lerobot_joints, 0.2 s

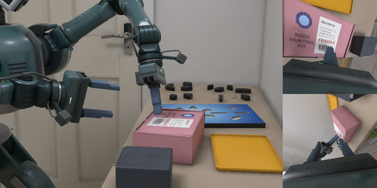R joints 114 78 -121 140 13 -17 -2, 439 -140 162, 71 68 -21, -27 -2 -96, 60. L joints 126 16 -126 92 -58 46 64, 516 3 106, 25 -30 -92, 3 -95 32, 0. Torso joints 250. Base. Camera 810 -1018 411, -31 92 -24, 95 32 0
{"right_j1.pos": 114.2, "right_j2.pos": 78.1, "right_j3.pos": -120.7, "right_j4.pos": 139.6, "right_j5.pos": 12.7, "right_j6.pos": -16.7, "right_j7.pos": -1.8, "right_grip.pos": 54, "left_j1.pos": 126.2, "left_j2.pos": 16.1, "left_j3.pos": -125.7, "left_j4.pos": 92.5, "left_j5.pos": -57.5, "left_j6.pos": 45.9, "left_j7.pos": 64.4, "left_grip.pos": 0, "t1.pos": 250.1, "forward.pos": 0.0, "left.pos": 0.0, "turn_left.pos": 0.0}

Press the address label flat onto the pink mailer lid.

{"right_j1.pos": 114.1, "right_j2.pos": 78.0, "right_j3.pos": -120.6, "right_j4.pos": 139.6, "right_j5.pos": 12.5, "right_j6.pos": -16.8, "right_j7.pos": -1.7, "right_grip.pos": 54, "left_j1.pos": 128.9, "left_j2.pos": 21.1, "left_j3.pos": -124.8, "left_j4.pos": 94.4, "left_j5.pos": -56.3, "left_j6.pos": 49.4, "left_j7.pos": 61.6, "left_grip.pos": 36, "t1.pos": 250.2, "forward.pos": 0.0, "left.pos": 0.1, "turn_left.pos": 0.0}
